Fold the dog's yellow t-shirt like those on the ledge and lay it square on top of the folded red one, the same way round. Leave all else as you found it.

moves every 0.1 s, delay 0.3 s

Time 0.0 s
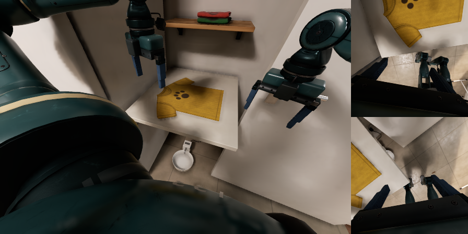C544 R572565318501600499572499431110e599520249 L479548344499600500572501431110e410502318 E543544

hold
R500498500 L500498500
R500494500e500494500 L500494500e500494500
R500488500e500488500 L500488500e500488500
R500483500e500482500 L500483500e500482500
R500478500e500479500 L500478500e500479500
R500473500e499476500 L500473500e501475499
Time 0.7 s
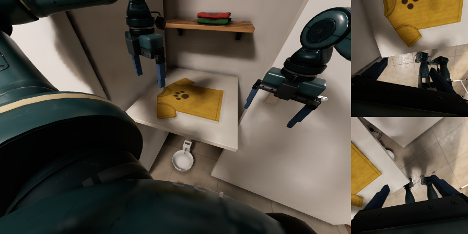C544 R572564318501600499573499431110e599521249 L479547344499600500572501431110e410503318 E543544

R500475500e500477500 L500475500e501477499
R500478500e500479500 L500479500e500479500
R500480500e500479500 L500480500e500479500
R500479500e500479500 L500479500e500479500
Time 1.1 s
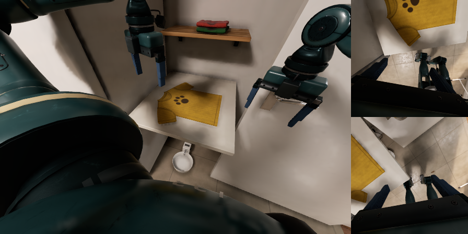C544 R572563318501600499573499431110e599521249 L479546344499600500572501431110e410503318 E543544

R500480500e500479500 L500479500e500480500
R500479500e500479500 L500479500e500480500
R500480500e500480500 L500480500e500480500
R500481500e500481500 L500481500e500480500
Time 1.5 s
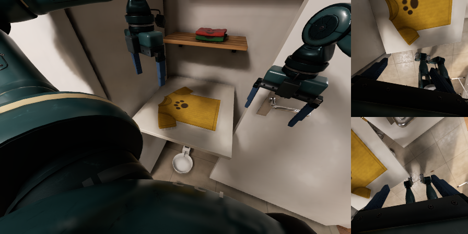C544 R572563318501600499573499431110e598521249 L479546344499600500572501431110e410503318 E543544

R500480500e500481500 L500481500e500480500
R500479500e500480500 L500480500e500480500
R500480500e500479500 L500479500e500480500
R500481500e500480500 L500480500e500480500
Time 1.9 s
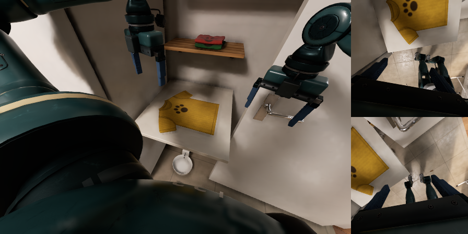C544 R572563318501600499573499431110e598521249 L479546344499600500572501431110e410502318 E543544

R500481500e500480500 L500481500e500480500
R500480500e500481500 L500481500e500480500
R500481500e500481500 L500481500e500481500
R500483500e501482500 L500483500e500482501
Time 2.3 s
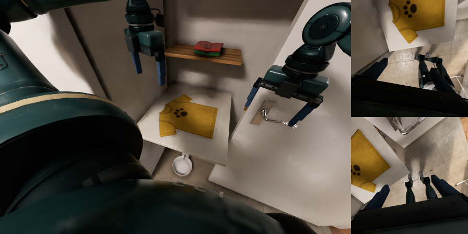C544 R572563318501600499573499431110e598520249 L479546344499600500572500431110e410502318 E543544

R500487500e501483500 L500487500e499483502
R500492500e501489500 L500492500e499489501
hold
hold
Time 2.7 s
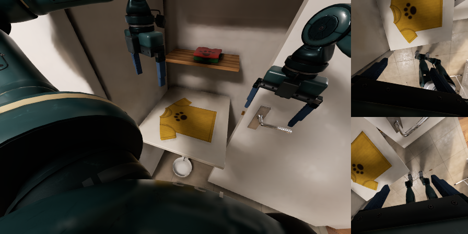C544 R572563318501600499573499431110e598521249 L479547344499600500572501431110e410503318 E543544

hold
hold
hold
L500500500 B501499503
B505495513
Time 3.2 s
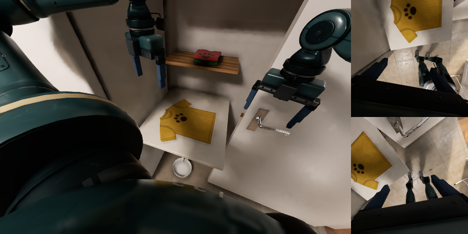C544 R572564318501600499572499431110e599520249 L479548344499600500572501431110e410502318 E543544

B512489526
B518484541
B524479553
B528476563
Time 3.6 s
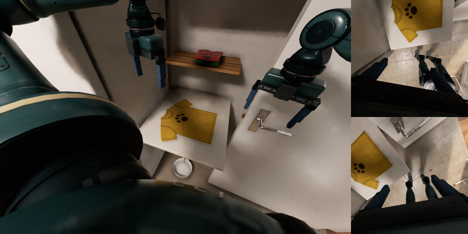C544 R572564318501600499572499431110e599520248 L479548344499600500572500431110e410502319 E543544

B532473570
B534472575
B535471577
B534472576
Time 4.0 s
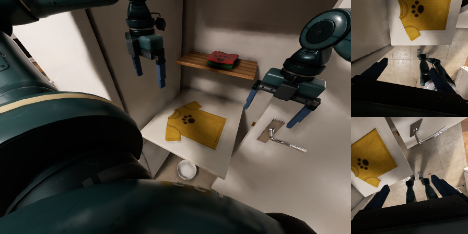C544 R572564318501600499573499431110e597520246 L479548344499600500572500431110e410502320 E543544

B532473572
B529476566
R500500500 B525479557
B520483546
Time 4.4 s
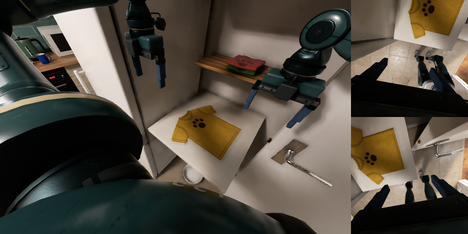C544 R572564318501600499573499431110e597520246 L479548344499600500572500431110e410502320 E543544

B514487533
B508493518
hold
hold
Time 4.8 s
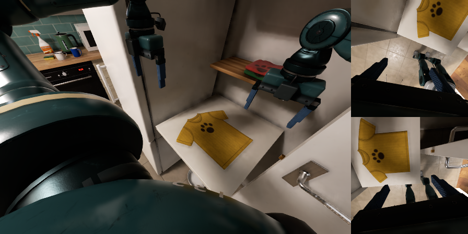C544 R572565317501600499573499431110e598520247 L479548344499600500572500431110e410502319 E543544

hold
hold
hold
hold
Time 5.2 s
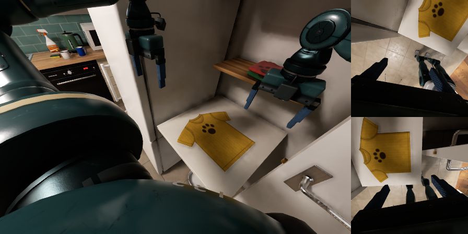C544 R572564317501600499573499431110e599520249 L479548344499600500572500431110e410502318 E543544

hold
E499499
E484494
E457483
E430473
E419468
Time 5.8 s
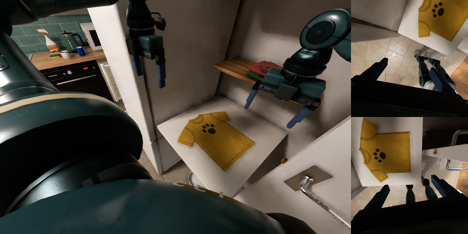C544 R572564318501600499573499431110e599520249 L479548344499600500572501431110e410502318 E543544

E431473
hold
hold
hold
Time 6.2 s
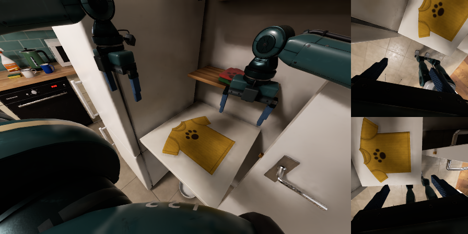C539 R551566330501600499586499449110e592522269 L454550336499600500586501449110e393504294 E531539

hold
hold
hold
hold
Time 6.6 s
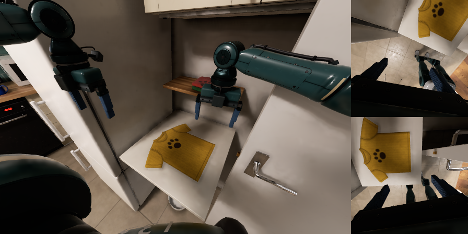C536 R536567336501600500593499462110e585523282 L439551327499600499592501462110e384505277 E522536

L500501500
L500504501
L499511502499499501500e498509507
L499520502498498502500e496517513
L499529502498498503500e494525516
L499537502498497503500e494531518
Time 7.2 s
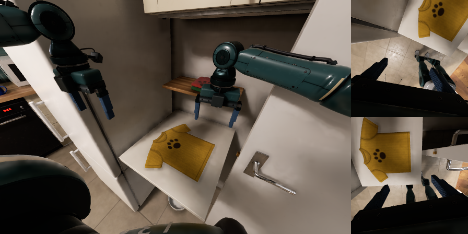C536 R535567336501600500593499462110e585523282 L439552327499600499593501462110e384506277 E522536

L500543501498496502500e493539518
L501547500499494502500e494546517
L503550497500493502500e494552513
L505551493500492501500e496555509
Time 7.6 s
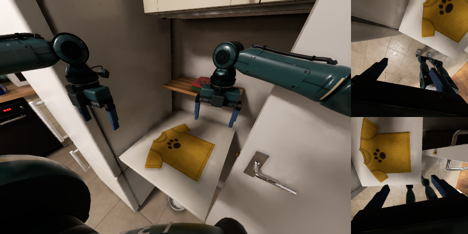C536 R535567336501600500593499462110e585523282 L439565328495600496594503466110e382515284 E522536

Re500501500 L506550490501490500500e498557501
L506548488502488499500e500558495
L508543486502488498500
L507539484502487498500e502550484
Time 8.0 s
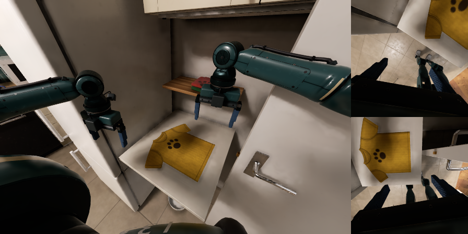C536 R535567336501600500593499462110e585523282 L440586326494600495597505476110e380536289 E522536

L506533484502486498500e504545481
L505526486502486498500e504538480
L504521487502488498500e504530480
L503516489501491499500e504523484
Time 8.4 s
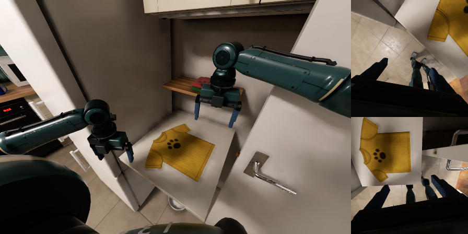C536 R535567336501600499593499462110e585524282 L443604320497600498600503495110e380559285 E522536

L502510493501493499500e504515489
L501505496e502507494
Le501502498
hold
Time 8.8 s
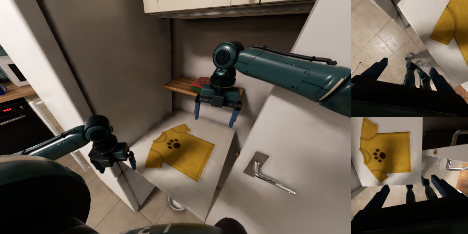C536 R535567336501600500593499462110e585524282 L445612315500600500599500511110e382572277 E522536

hold
R500506500500497500497 L503501504500497500496e500495507
R499511500500493500494 L506502509500494500492e499489514
R500515501500491500500 L507503513500492500500e499484519
R500515501500491500496 L507503514500492500495e500484519
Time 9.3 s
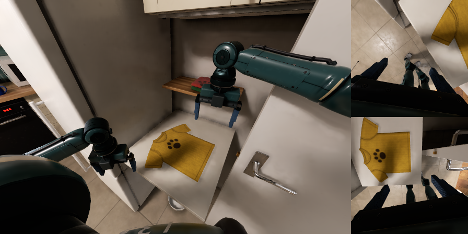C536 R535567336501600500593499462110e585524282 L445612314500600500599500513110e382574276 E522536

R499517501500490500500 L507504514500492500500e505494517
R499518500500489500495 L508504515500491500495e509506514
R499519501500489500500 L509505516500491499500e510508513
R499520501500489500495 L509504518500491499494e510506514
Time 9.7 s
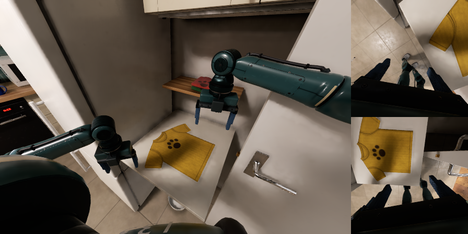C536 R535573336501600499596499473100e586526282 L447613319500600500597500523097e382568283 E522536

R498520501500488500500 L509505518500490500500e513511514
R498521500500487500495 L509505519500490500495e516516513
R499522501500487500500 L509506519500490500500e514512513
R499522501500487500495 L509506520500490500494e513506514
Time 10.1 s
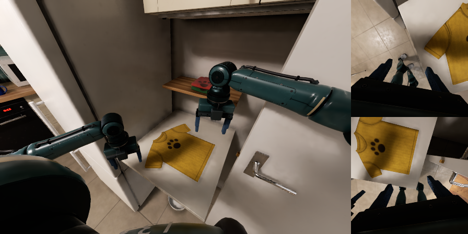C536 R535581336501600499599499489090e586531283 L451616325500600500594500535086e386571289 E522536

R499523501501486500500 L509507521500491500500e514508513
R499523501501486500495 L509507522500491500495
R499523501500486500500 L510507521500491500500
R499523501500486500495 L510506522501491500495
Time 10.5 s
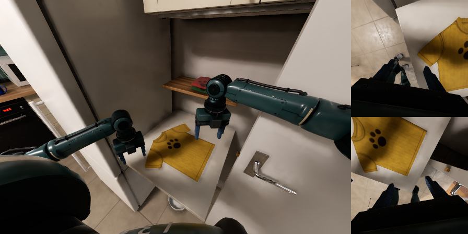C536 R534590337501600499600499508080e586536283 L455618334500600499587500549075e392576294 E522536

R499524500500486500500 L509507522501491500500
R499524500500486500495 L508508522500491500495
R498523501500486501500 L508508523500492500500
R499523501500486500495 L508508523500492500496
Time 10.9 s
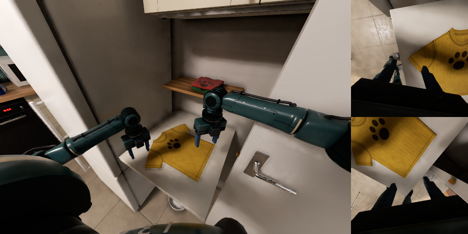C536 R533599337501600500596499528070e586541284 L459621343500600499580501560065e400581299 E522536

R499523501500486500500e496509501 L508508523501492500500
R499522501500487500495e496508501 L508508523501493499496
R499521501501487500500e498508500 L507508523501493499500
R499522500501487500495 L506508522500494500496
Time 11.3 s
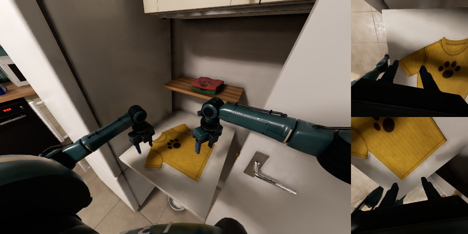C536 R533609337500600500588500547060e585546284 L462624352500600499572501569056e407584304 E522536

R499521501500488500500 L506507522500494500500
R499520501500488500496 L506507521500494500497
R499519501500489500500 L505508520501495500500
R499518500500489500497 L504507519501495500497
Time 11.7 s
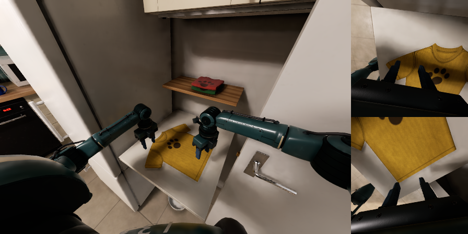C536 R533618337500600500577500564050e584550284 L465627362500600500565500576048e415586308 E522536

R499517500500490500500 L504507519500495500500
R499516500500490500497 L504507518500496500500
R499514501500491500500 L503506516500497500500
R499513501500492500500 L503505514501497500500
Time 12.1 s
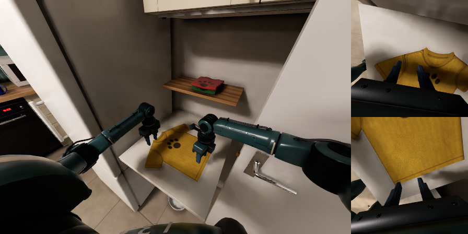C536 R532626338500600500566500576043e582555284 L467630370500600500559500581042e421586312 E522536

L502503509
R500503500 L501501503500499500497
L500500500500500500497
hold
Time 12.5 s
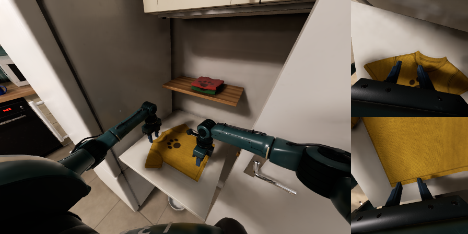C536 R532633338500600500555500584040e580558284 L469633377500600500554500584042e427585315 E522536

hold
hold
hold
hold
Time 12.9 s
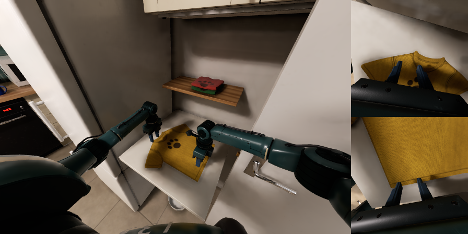C536 R532633338500600500554500584040e580558284 L469633378500600500554500584039e428585316 E522536

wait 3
R500504498 L499504499
R500508497 L499509498
R501512495 L499513497
R501514495501500500500 L499514497
R501515495 L498514496
R501515494e501504498 L498514496
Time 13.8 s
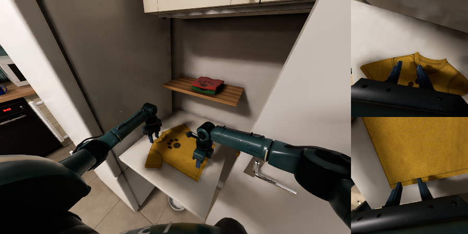C536 R532636337500600500554500584040e580559284 L469636377500600500554500584039e428586315 E522536

R500513495 L499513497
R500510496 L499511498
R500506498 L499506498
hold
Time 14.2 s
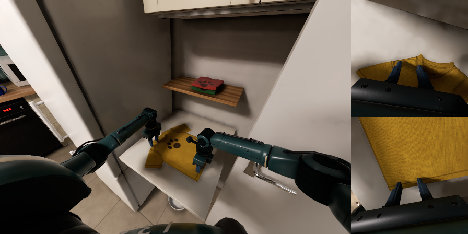C536 R532642335500600500554500584040e581562283 L468642376500600500554500584039e427588313 E522536

hold
hold
L500500501
R500501500 L500502501
R500502500 L500503500
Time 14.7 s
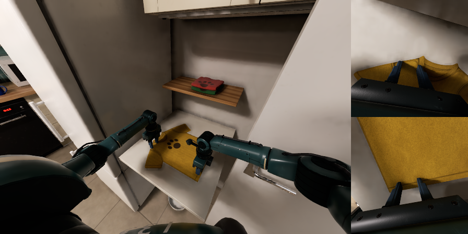C536 R532644334500600500554500584040e580563282 L468644375500600500554500584039e427589312 E522536

R500504500 L500504500
R500504500 L500504500
R500504500
hold
L500505500
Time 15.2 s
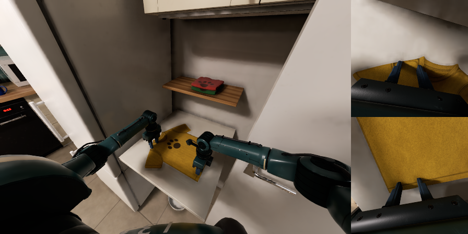C536 R532645334500600501554500584040e580564282 L468645376500600500554500584039e427589312 E522536

hold
L500504500
R500503500
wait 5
R500503500500499500495 L500504500500500500497
hold
hold
R501504500
